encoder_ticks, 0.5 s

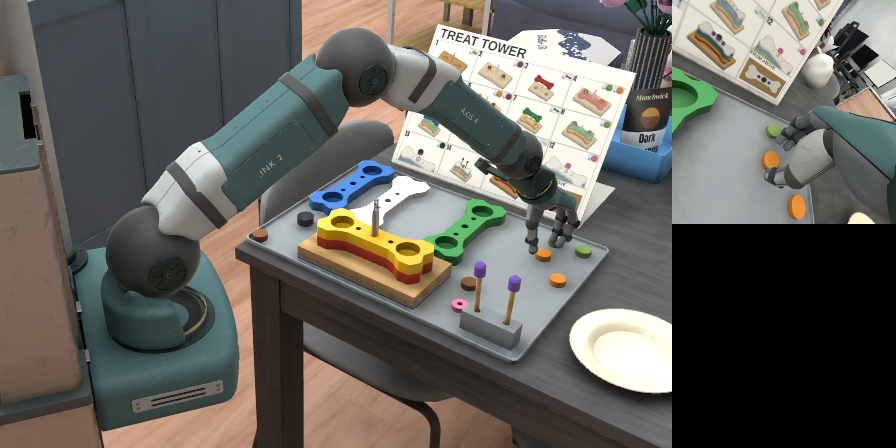R joints -9 50 79 14 0, 743 125 39, 0 0 -100, 99 16 0, 39, tips 15 20 125, 23 74 126, 6 73 125. Torso joints 518. Base. Camera -29 -864 834, 30 79 -54, 94 -35 2
1944,2614,2952,2208,2046,39,15,20,125,23,74,126,6,73,125,518,0,0,2048

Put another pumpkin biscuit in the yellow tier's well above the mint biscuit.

1944,2632,2951,2192,2046,8,15,31,125,23,61,126,6,64,126,518,0,0,2048
